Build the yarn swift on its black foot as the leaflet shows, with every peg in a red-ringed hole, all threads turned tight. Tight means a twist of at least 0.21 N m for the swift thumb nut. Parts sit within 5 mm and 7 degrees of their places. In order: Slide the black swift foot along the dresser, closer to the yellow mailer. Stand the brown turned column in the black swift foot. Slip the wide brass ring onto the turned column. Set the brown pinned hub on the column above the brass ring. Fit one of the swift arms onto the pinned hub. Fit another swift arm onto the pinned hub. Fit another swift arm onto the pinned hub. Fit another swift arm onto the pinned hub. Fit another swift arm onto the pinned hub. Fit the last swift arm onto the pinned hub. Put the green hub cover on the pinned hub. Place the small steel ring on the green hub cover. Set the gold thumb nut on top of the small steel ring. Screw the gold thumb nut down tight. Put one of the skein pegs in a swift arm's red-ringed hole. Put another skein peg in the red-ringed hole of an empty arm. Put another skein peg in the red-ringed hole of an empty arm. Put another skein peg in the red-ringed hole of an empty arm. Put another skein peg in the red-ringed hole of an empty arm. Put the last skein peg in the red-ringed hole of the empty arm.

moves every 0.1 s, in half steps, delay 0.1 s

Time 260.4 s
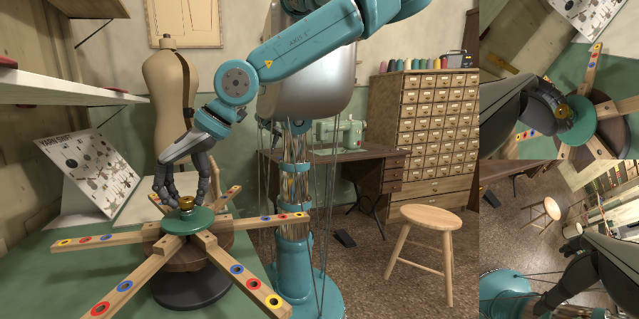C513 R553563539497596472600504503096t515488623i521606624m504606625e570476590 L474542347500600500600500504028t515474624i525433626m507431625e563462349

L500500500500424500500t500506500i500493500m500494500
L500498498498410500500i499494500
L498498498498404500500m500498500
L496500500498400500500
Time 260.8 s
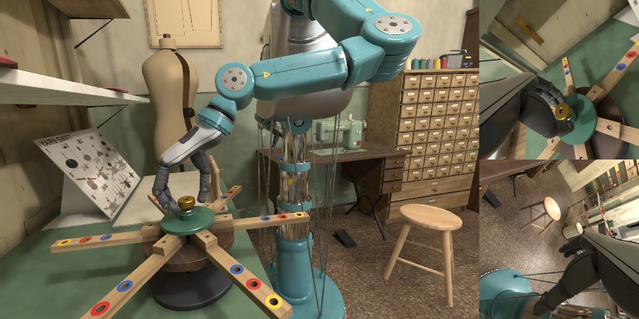C513 R553563539497596472600504503096t515488623i521606624m504606625e570476590 L475542347501600500584499553038t515479624i524427626m507425625e567479363

L496500500498398500500
L498498500498398500500
L500498500498400500500e410544569
L498500502498400498500
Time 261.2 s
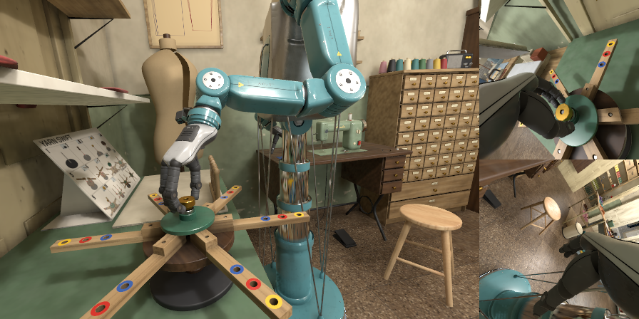C513 R553564539497596472600504503096t515488623i521606624m504606625e570476590 L474542346499600501518500598039t515480624i524426626m507426625e551498387

L498500500498400498500
L498500500498400498500
L498500500500402498500e395488527
L498500502500422498500
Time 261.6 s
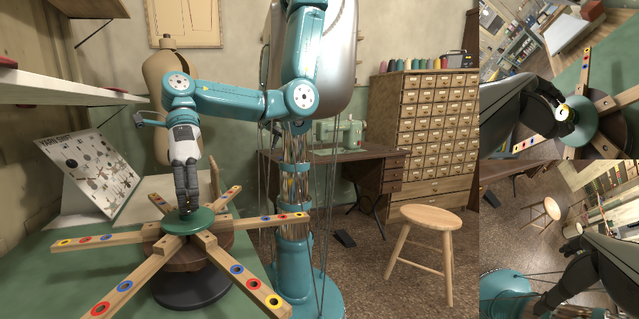C513 R553563539497596472600504503096t515488623i521606624m504606625e570476590 L474542347500600500456500590039t515480624i524426626m507426625e534500395

L498498500498446498500
L500500500500472500500
L500500500500490500500
L500500500
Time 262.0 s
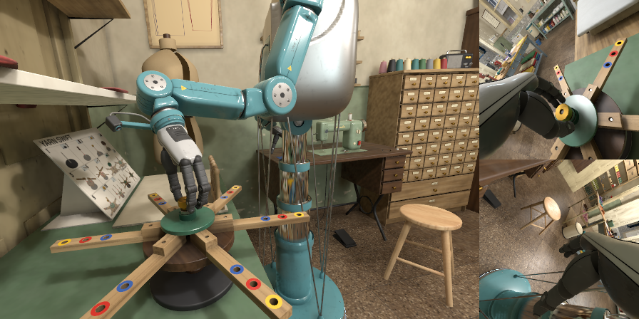C513 R553563539497596472600504503096t515488623i521606624m504606625e570476590 L474542347500600500428500570039t515480624i524426626m507426625e521498397

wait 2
L500500500500502500500t500494500i500507500m500505500
L500498500500506500500
L500498500500512500500t500494500i500507499m500505500
L500500500500522500500t500495500i500507499m500505500
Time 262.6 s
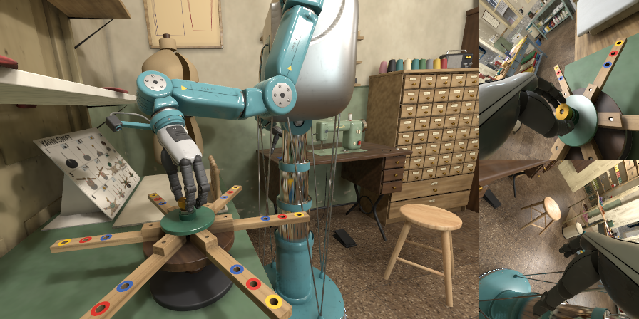C513 R553563539497596472600504503096t515488623i521606624m504606625e570476590 L474542347500600500429500571031t515476624i524431626m507430625e522498397

L500500498500546500500t500499500i500502500m500505500
L502500500500570500500t500501500m500505500
L502502502500582500500t500494498i499502499m499502499
L500502502500584500500t500487497i499505498m499503498e593502465
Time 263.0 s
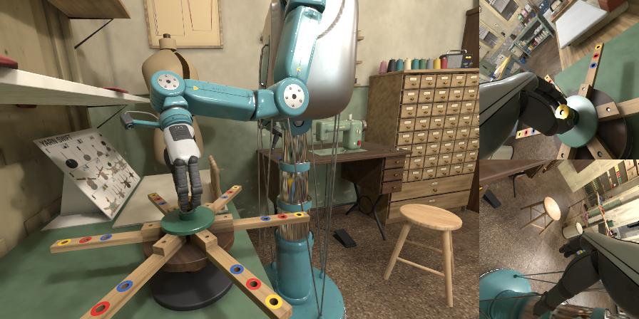C513 R553564539497596472600504503096t515488623i521606624m504606625e570476590 L474542346501600500462501593027t516476625i524434626m507434626e536501394

L498500500502584500500t500485496i499507498m500503498
L500500498502584500500t500488497
L500500500502582502500t501487497i499508498m500504498
L500500500500582502500t501489498i499507499m500504499e576462438
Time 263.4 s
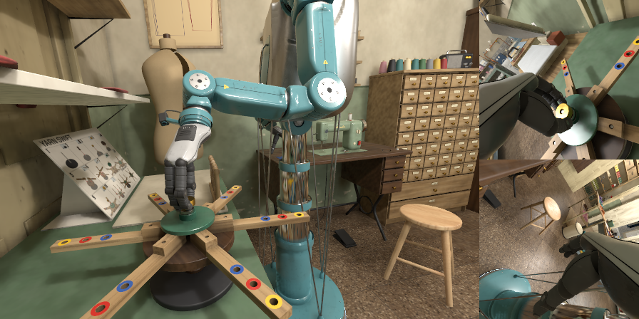C513 R553563539497596472600504503096t515488623i521606624m504606625e570476590 L474542347501600500516500599024t515473624i524434625m506434625e550499387

L500500500500584502500t501490498m500503499
L500500500502584500500i499507498
L500500500502582500500t501488497m500504499
L500500500502582500500t501490498
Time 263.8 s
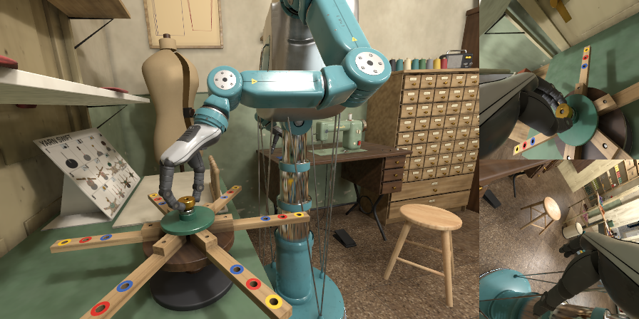C513 R553563539497596472600504503096t515488623i521606624m504606625e570476590 L474542346500600499570500572024t515473624i524434626m506434625e564489373

L500500500502584500500
L500500502502582500500t501489497
L500500502502566500500t501487496i499508498
L500500500502546500500t501490498i499506499
